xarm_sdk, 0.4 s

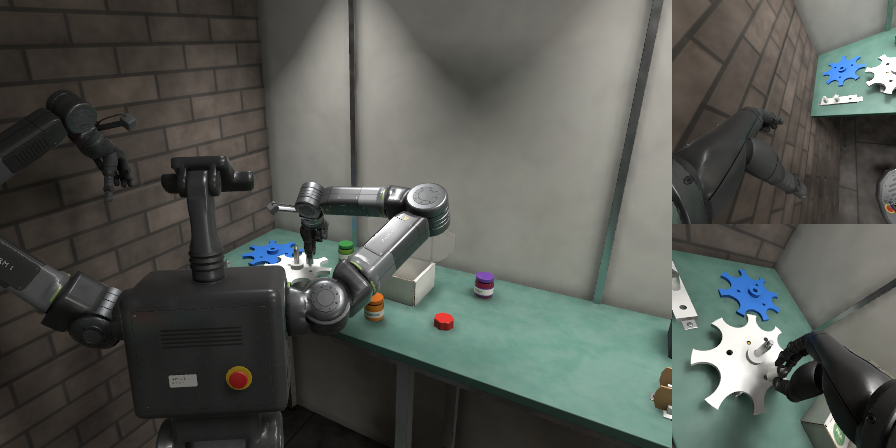R 468 -185 119, -1 1 -100, 100 -4 -1, 13, tips 15 33 124, 24 62 126, 6 60 125, -10 42 56, -22 42 51. L 317 256 375, 0 0 -100, -100 0 0, 96, tips 15 12 123, 21 -106 124, 4 -106 125, -13 -107 122, -28 -104 102. Base. Camera -767 -219 687, 93 -3 -36, -5 -100 -3
right.set_servo_cartesian([468.1, -184.9, 118.7, -179.7, -0.3, 87.5])
right.set_gripper_position(115)
right.move_thumb(15.4, 32.9, 124.1)
right.move_index(24.5, 61.8, 125.6)
right.move_middle(5.8, 59.9, 124.9)
right.move_ring(-9.8, 42.2, 56.0)
right.move_little(-22.0, 41.8, 51.1)
left.set_servo_cartesian([316.7, 256.1, 375.1, 179.9, -0.1, -89.9])
left.set_gripper_position(850)
left.move_thumb(15.0, 12.0, 123.1)
left.move_index(21.1, -105.6, 124.2)
left.move_middle(4.0, -106.2, 125.3)
left.move_ring(-12.6, -106.9, 121.5)
left.move_little(-28.2, -104.4, 102.2)
base.move(0.0, 0.0, 0.0)

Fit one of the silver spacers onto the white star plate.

right.set_servo_cartesian([468.2, -184.9, 112.9, -179.7, -0.4, 87.6])
right.set_gripper_position(1)
right.move_thumb(18.0, 53.4, 117.0)
right.move_index(22.2, 50.0, 121.5)
right.move_middle(5.5, 51.0, 121.0)
right.move_ring(-9.9, 42.4, 55.7)
right.move_little(-21.5, 41.1, 51.4)
left.set_servo_cartesian([316.5, 256.2, 375.3, 180.0, -0.1, -89.9])
